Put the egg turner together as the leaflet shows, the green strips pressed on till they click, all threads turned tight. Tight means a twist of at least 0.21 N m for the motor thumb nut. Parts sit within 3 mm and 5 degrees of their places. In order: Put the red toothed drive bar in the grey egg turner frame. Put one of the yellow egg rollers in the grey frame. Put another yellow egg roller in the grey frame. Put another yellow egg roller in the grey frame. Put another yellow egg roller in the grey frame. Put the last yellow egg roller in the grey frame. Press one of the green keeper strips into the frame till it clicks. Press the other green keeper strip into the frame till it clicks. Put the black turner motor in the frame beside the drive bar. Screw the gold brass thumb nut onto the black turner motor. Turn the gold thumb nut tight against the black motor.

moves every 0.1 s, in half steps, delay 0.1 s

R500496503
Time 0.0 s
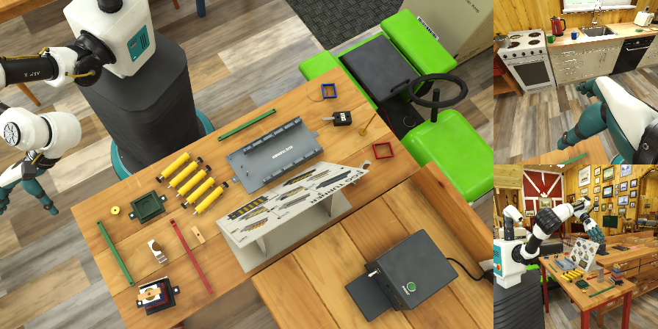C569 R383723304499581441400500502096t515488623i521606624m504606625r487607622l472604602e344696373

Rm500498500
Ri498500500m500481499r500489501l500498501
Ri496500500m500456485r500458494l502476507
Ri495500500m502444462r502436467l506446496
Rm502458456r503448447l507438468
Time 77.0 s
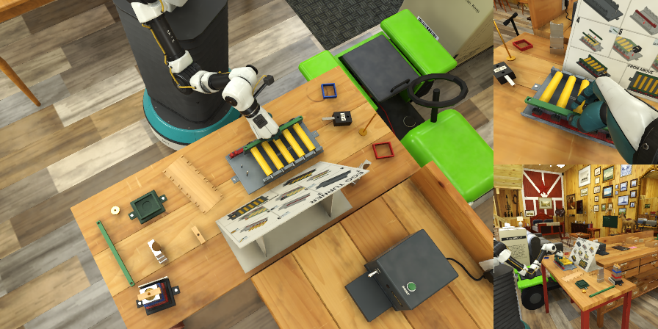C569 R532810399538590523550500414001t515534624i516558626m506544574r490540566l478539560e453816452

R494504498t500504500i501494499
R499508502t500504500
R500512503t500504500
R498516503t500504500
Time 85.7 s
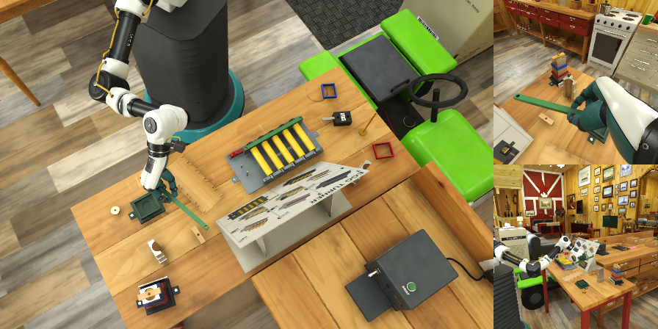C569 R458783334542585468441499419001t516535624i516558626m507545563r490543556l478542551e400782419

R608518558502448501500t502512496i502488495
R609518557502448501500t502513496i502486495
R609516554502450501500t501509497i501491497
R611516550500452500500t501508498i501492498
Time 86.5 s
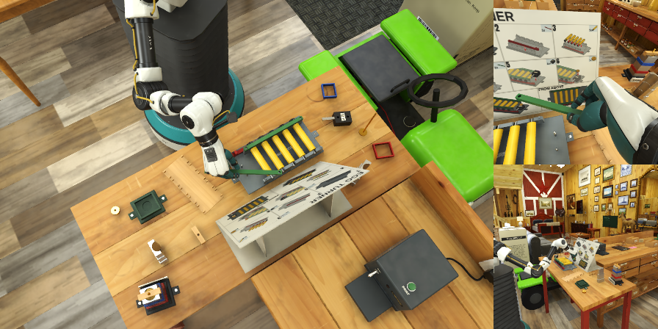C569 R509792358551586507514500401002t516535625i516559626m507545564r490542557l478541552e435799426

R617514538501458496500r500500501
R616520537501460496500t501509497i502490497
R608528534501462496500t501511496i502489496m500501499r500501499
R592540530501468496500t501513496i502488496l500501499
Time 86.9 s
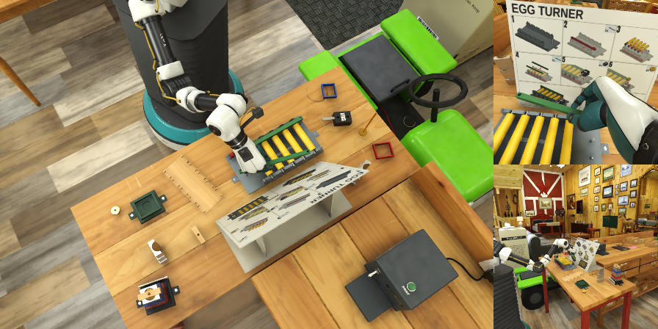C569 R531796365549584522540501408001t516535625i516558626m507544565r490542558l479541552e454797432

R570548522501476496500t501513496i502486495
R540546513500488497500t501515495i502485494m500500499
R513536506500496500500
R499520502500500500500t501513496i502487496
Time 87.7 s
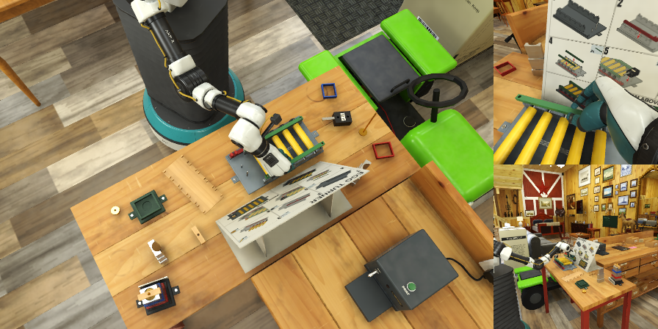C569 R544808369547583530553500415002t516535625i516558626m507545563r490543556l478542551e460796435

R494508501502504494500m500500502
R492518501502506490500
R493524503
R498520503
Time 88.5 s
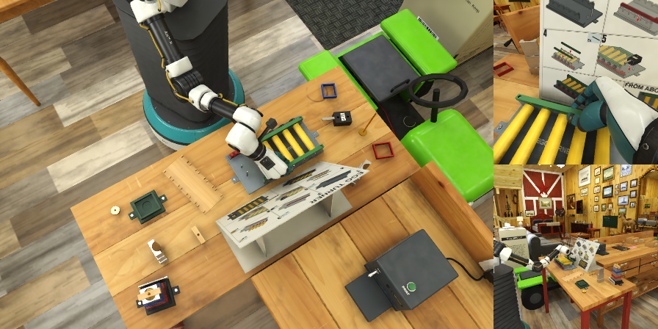C569 R543814369552580530551499414002t516535625i516558626m507545565r490542557l478541552e456800436

Rt501507498i501493498r500500501l501500501
Rt500503499i500497499
Rt500499500i500501500r500500499l500500499
Rt500498500i500502500r500500499l499500499
Rt500496500i499504500
Rt500496500i499505500
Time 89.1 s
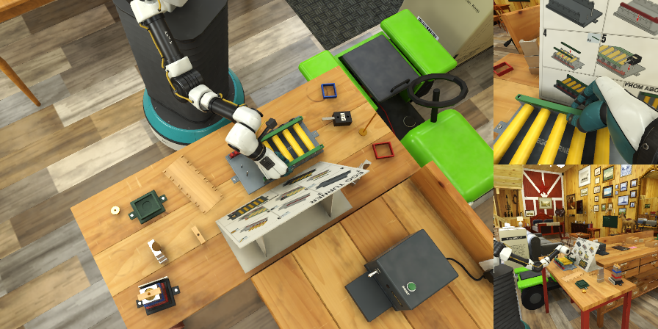C569 R543814369552580530551499414005t516533625i516560626m507545565r490542557l478541552e456800436

Rm500500501r500500501l501500501
Rm500500502r500498503l501498503
Rt499500500m500499506r500498506l501499505
R499492504497500505500
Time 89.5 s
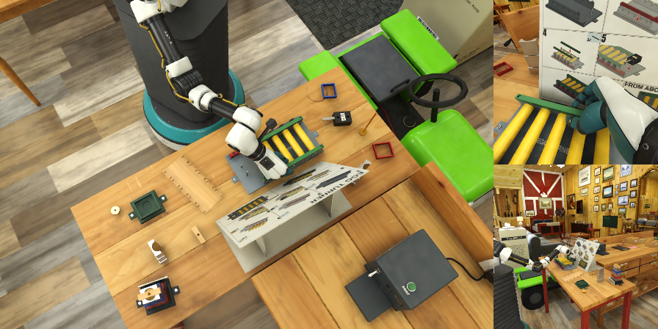C569 R543814369552580530551499414010t516529625i515564626m507545566r490541559l478540554e456800436

R499488504493500510500i500499500m499500504r500500504l501500502
R502484504491500513500m499500502r500501503l500500502
R502484504491500516500m500500502r500500502
R502484504490500518500m500500502r500500502l500500502
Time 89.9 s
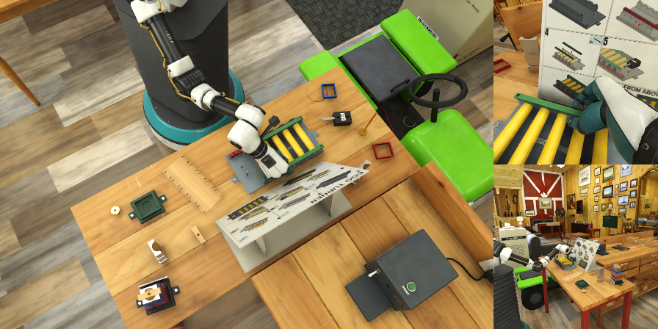C569 R543812369546585526551499414009t515530625i515564626m506544571r490541564l478540557e460799437

R502484504489500516500m500500502
R502488504492500511500
R499492504l501500501
Rm500500501
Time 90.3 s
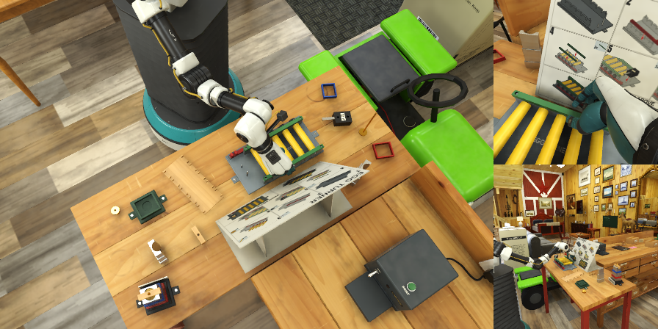C569 R543811369537591521551499414009t515530625i515564626m506544574r490540566l478539559e464797438

hold
Rt500502500i500498500
R507496505t500506500i501493500
R515494510
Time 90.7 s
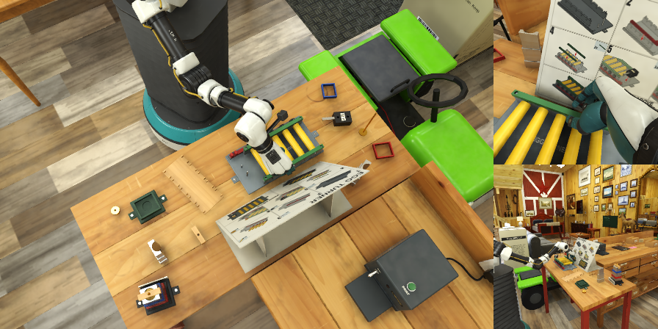C569 R543811369537591521551499414006t515531625i515562626m506544574r490540566l479539559e464797438

R520494514t500506500i501493500
R522494513t500505500i501493500
R516496509t500505499i501493499
R505502506t500505500
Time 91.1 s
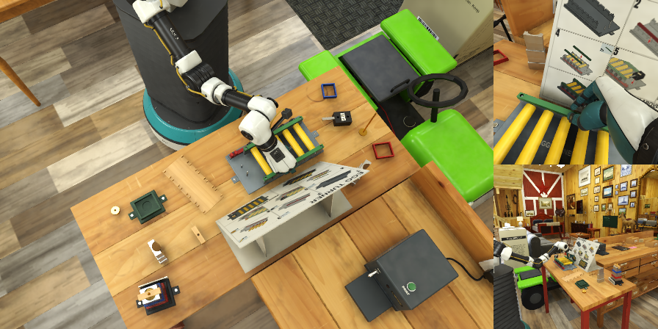C569 R548810371537591521551499414000t515538625i517553626m506544574r490540566l479539559e467795440

R499508504t500502499
R499512504t500505498i501494498m500500499r500500499l500500499
R499518504t500509497i501490497m500500497r500500497l500500497
R499524504t500510497i502489496
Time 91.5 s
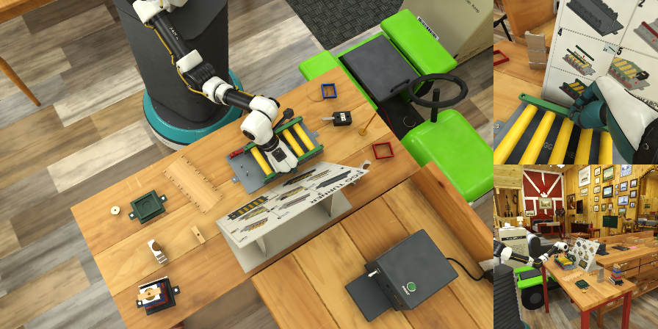C569 R548812371538590520551498414000t516540624i517551625m506544574r490540565l479539559e467796440

R499530504t500511497i502489496m500500497r500500497
R499538504t500511496i502488495m500500497r500500497l500500498
R499540504t500512496i502486495m500500497l500500498
Rt499513495i502485494m500500497r499500497l500501498
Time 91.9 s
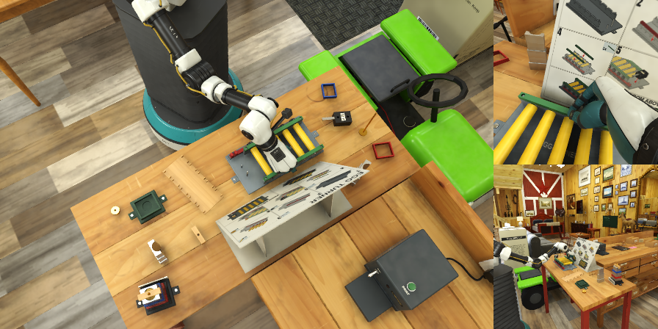C569 R547812372539590519551497414000t517541624i517551625m506544570r491540562l479540556e466797440

Rm500500497r499500497l501501498
Rt499513495m500500497l500501498
Rm500500497
R502528504t499509497i502491496m500500499
R505516503t497492501i499508501m500500504r500500502l501499502
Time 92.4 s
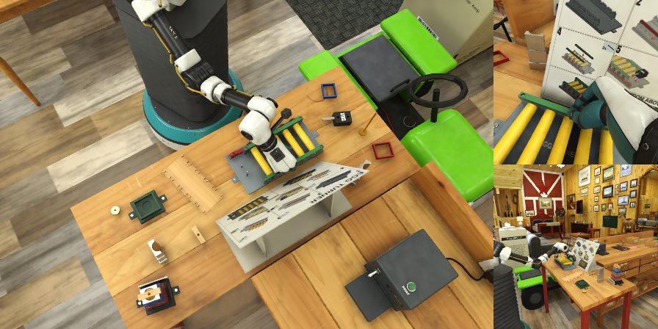C569 R547812371539590520551497414000t518541624i517550625m506544565r490540558l478541553e466797440

R505504503t497475501i498526501m500499507r500500506l501498504
R505490503t497471500i497531500m500499508l501499506
R503472507t497467500i498528499m500500502r500500504
R500450507t499484500i499512499m500500502r500500502l500500502
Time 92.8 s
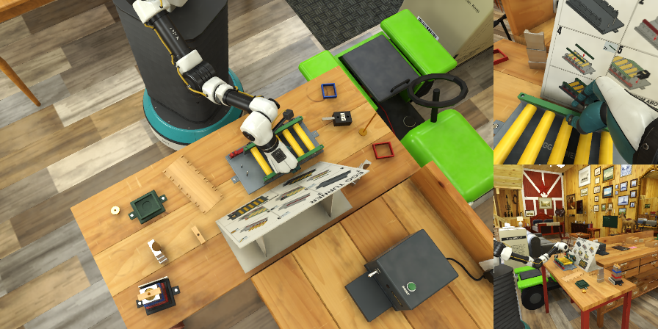C569 R548812371537591521551499414026t515519625i515576626m506543573r490540564l479539558e468795440

R517450524501504498500t500496500i500503500r500500502l500500501
R546464549503510495500t500502500m500500502
R575486574505516493500
R588502588503522492500
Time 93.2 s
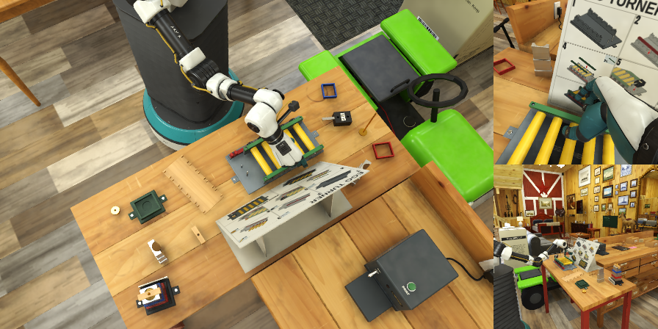C569 R554804378540589520547499412038t515510624i515583626m506543574r490540566l479539559e475794446

R590510594502526494500
R588512600502528497500
R587506599502528497500
R587506602501528498500
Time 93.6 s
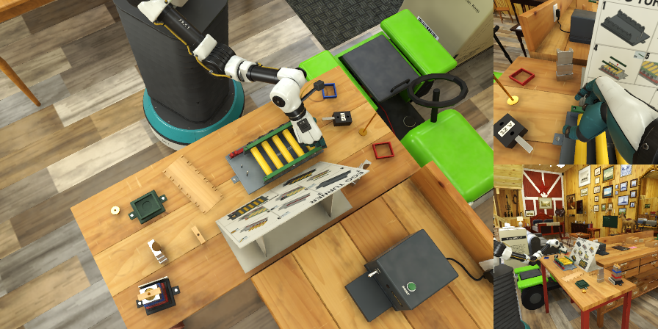C569 R574806397547587514529500404037t515511624i515582626m506543574r490540566l479539559e487793465

R580508595498524499500
R574514586498520499500
R556520563501514498500
R529526535
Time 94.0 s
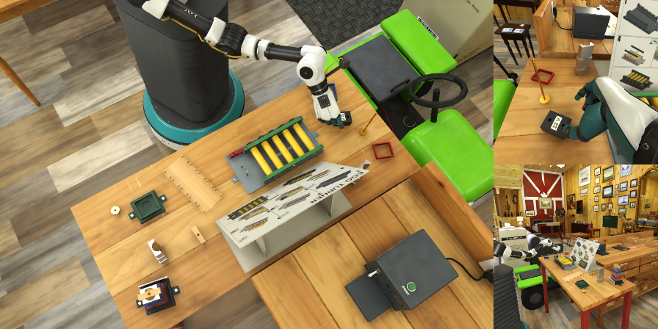C569 R591809416549587506513500401037t515511624i515582626m506543574r490540566l479539559e495786476

R508522513500502500500
R501510506
hold
hold
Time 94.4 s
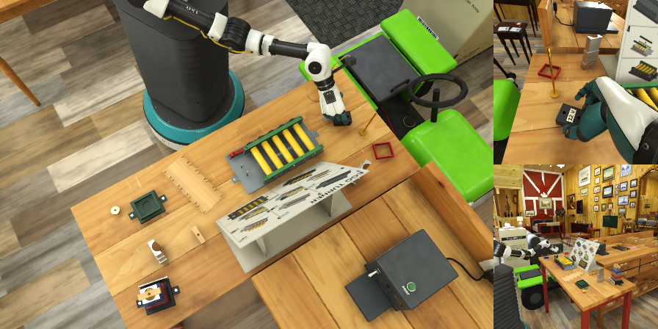C569 R593813419549587506511500401037t515511624i515582626m506543574r490540566l479539559e495785477

R498514503
R496532502500502500500
R497540500
R499532502
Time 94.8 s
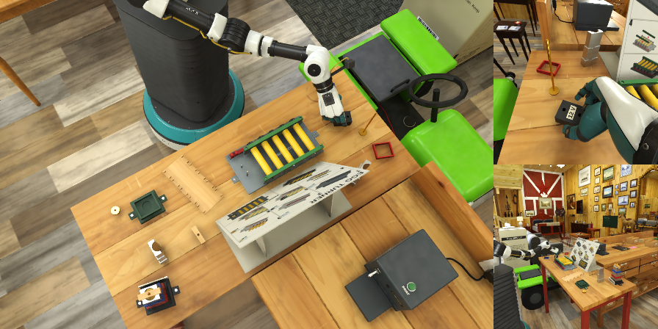C569 R593819419549587505510500401037t515511624i515582626m506543574r490540566l479539559e495787477

R498516503
R498504503
hold
hold
Rt500506501i500495500
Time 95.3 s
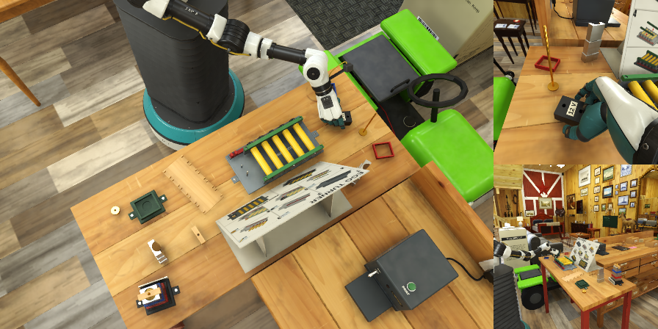C569 R593821419549587505510500401037t515511624i515582626m506543574r490540566l479539559e494788477

Rt500512501i500489500
Rt500511500i500489500
Rt501505499i501494499r500500499
Rt501512497i502488497m500500497r500500497l500500498
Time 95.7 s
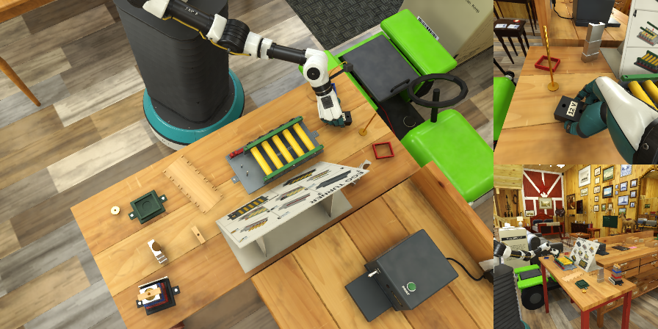C569 R593821419549587505510500401025t515519625i515574626m506543574r490540566l479539559e494788477

Rt502520495i503480495l501500497
R499492502t502521495i502480495m500500497r500500497
R496474502t502522495i502479495m500500497r500500497l501501497
R491452499498502499500m500500497r500500497
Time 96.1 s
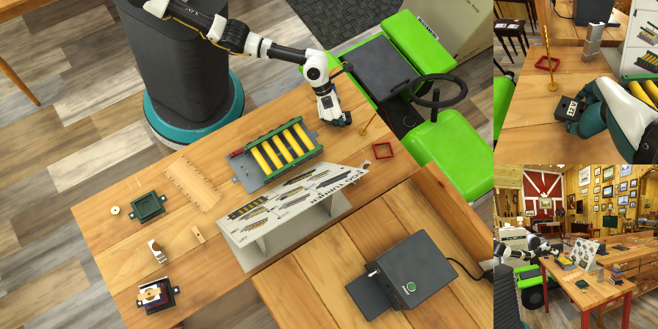C569 R593819418550587505510500401023t515520624i515573625m506543570r490540562l479540556e494787477

R473432486498510499500m500500497r500500497l500500498
R448426469500520500500m500500497r500501497l500500498
R421436450500530503500
R401454439500536503500m500500497r500501498l500501498
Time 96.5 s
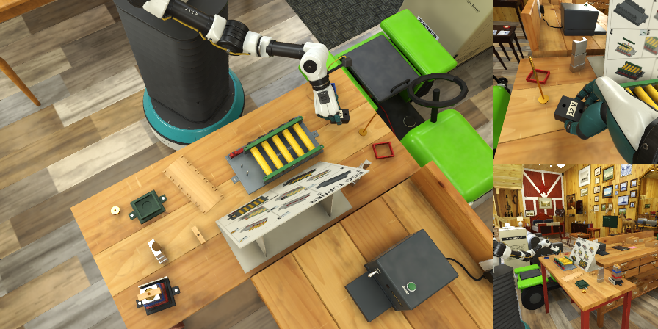C569 R580806410549587497494500400023t515520624i515573625m506543566r490541559l479540553e493790476

R392468435500540503500
R389476435499542504500m500501497r500501498l500501498
R387482438499544504500
R383486441500544503500
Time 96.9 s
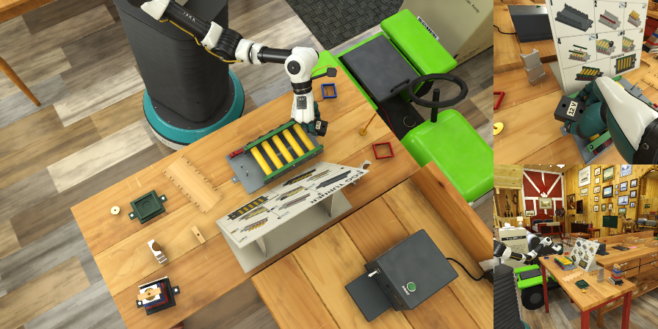C569 R560802397546588484468500405024t515520624i515573625m506544563r490541557l478541551e488796471

R382488442502544501500m500501499r499501499l500501499
R382490442500546503500
R382492442499546502500
R382492442497544500500
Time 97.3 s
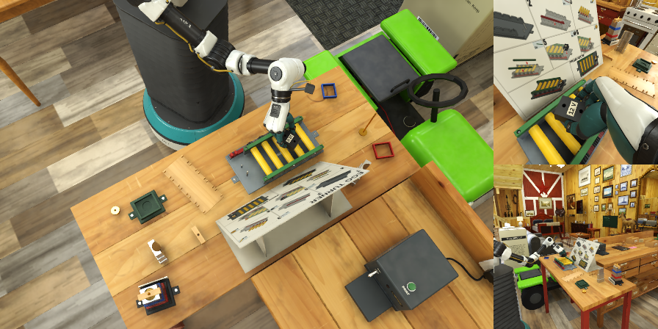C569 R532800382537588470437500423024t515520624i515573625m506545563r490542556l478542551e481801463

R385490442498542499500
R388492444498540499500
R401502450498536499500
R420516461497528500500
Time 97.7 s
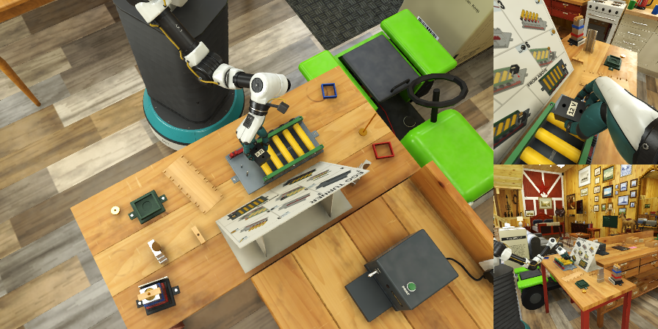C569 R512800371530587460420501440024t515520624i515573625m506545563r490542556l478542551e471804452

R453528480499518502500
R483532496
R498520503
R500504503
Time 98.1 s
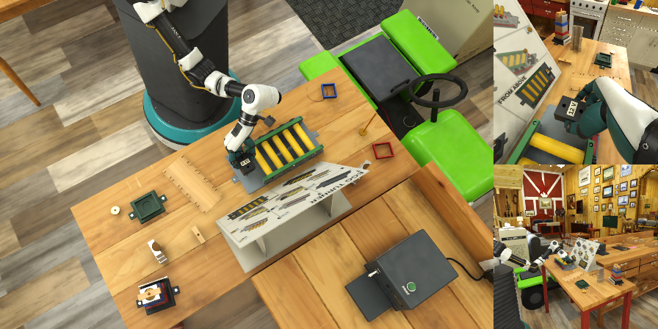C569 R506807368526587458415500447024t515520624i515573625m506545563r490542556l478542551e467807451

hold
hold
R498506503497500500500
R498518503494500501500
R499526502
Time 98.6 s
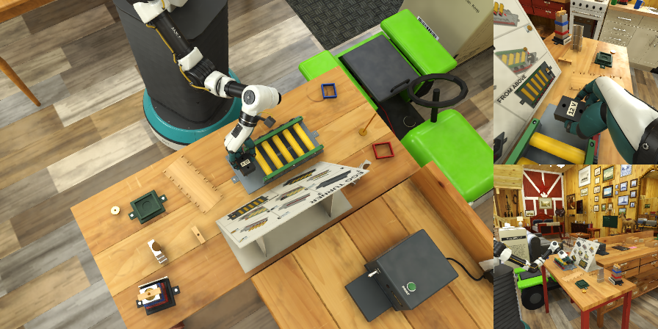C569 R506809368526586456415499447024t515520624i515573625m506545563r490542556l478542551e466808452

R499526502498500499500
R498528503
R498530503
R500528503
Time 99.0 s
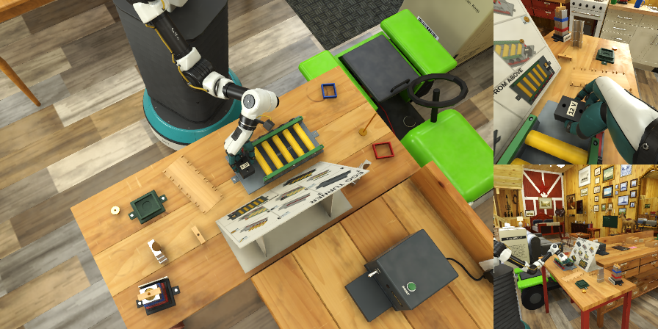C569 R506815368526586456415499447024t515520624i515573625m506545563r490542556l478542551e464811453

R500524503
hold
R498500503
hold
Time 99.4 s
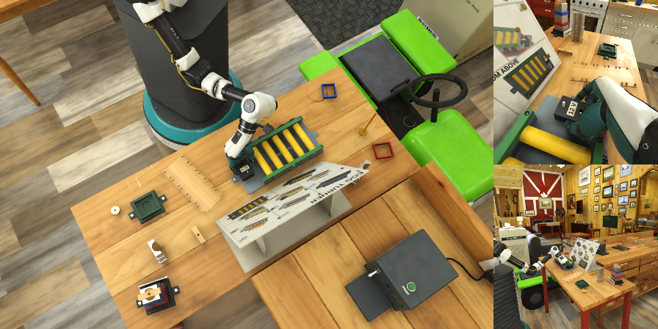C569 R506820368526586456415499447024t515520624i515573625m506545563r490542556l478542551e463812454

hold
R500496503t501516497i502484497r500501500
Rt500506499i500495499
Rt500499500i500501500r500499500
Rt500497500i500503500r500499500
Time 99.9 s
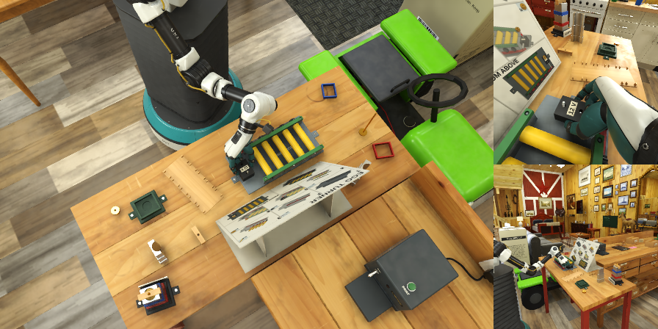C569 R506820368526586456415499447025t515520624i514574625m506545563r490543556l478542551e463812454

Rt500495500i500504500
Rt500493500i500506500m500499505r500499504l501498503
Rt500495500m500498507l500499503
Ri500502500m500499508r500499507l501498506
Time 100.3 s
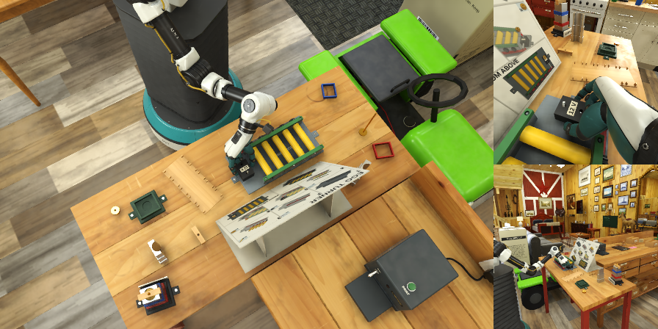C569 R506820368526586456415499447033t515514624i514580625m506544565r490541558l478541552e463812454

R499494502m500500506l500499503
R499480502m500500505r500499503l501498504
R499464502r500500502l501499503
R499448504r500500502
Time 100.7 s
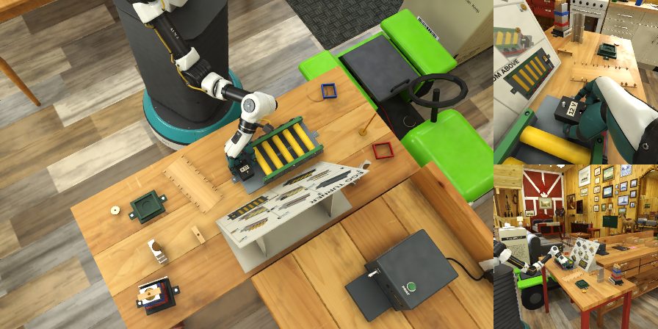C569 R506818368526586456415499447035t515512624i514581625m506543573r490540563l478539557e463811453

R499442504t500501500r500500502
R499448502l500500501
R499460502r500500501
R499478502
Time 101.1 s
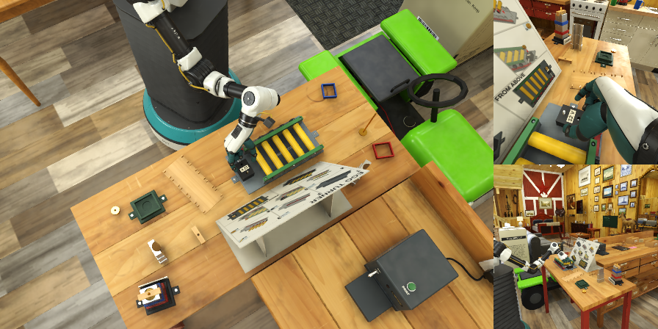C569 R506808368526586456415499447034t515513624i514581625m506543574r490540565l479539559e466807451

hold
hold
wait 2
Rt500497501i501504501m500500505
Rt500490501i504512501m499504522
